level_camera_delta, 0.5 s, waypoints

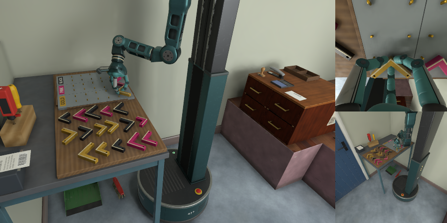R -226 579 1065, 0 100 0, 12 0 99, 16, tips 0 -16 151, 14 8 152, -14 8 152. Base. Camera 1487, 4 55 84, 100 -6 0

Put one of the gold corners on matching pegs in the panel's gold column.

R500501500500500500507t500497500i503502500m497502500 B500500500
